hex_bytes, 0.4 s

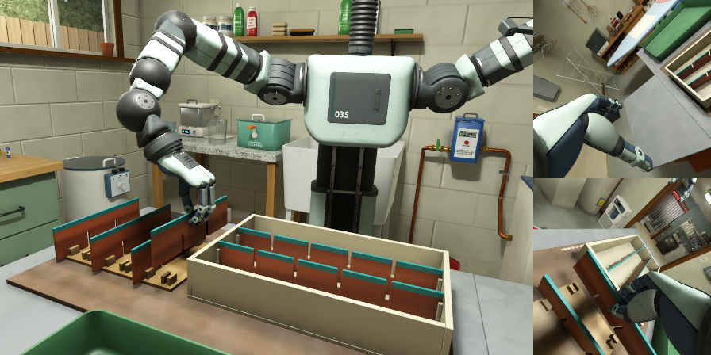R -113 231 606, 0 100 0, 96 1 -28, 1, tips 13 32 104, 17 47 105, 3 45 105, -11 42 102. L 456 21 564, 0 100 0, 16 0 99, 81, tips 13 10 103, 18 -89 104, 3 -89 105, -11 -90 102. Base. Camera 334, 1 25 97, 100 -3 0

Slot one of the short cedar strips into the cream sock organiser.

7FC7FE622800800800FFF800800800800800800800800800800800800800800800800800800000800800800800800800800800800800800800800800800
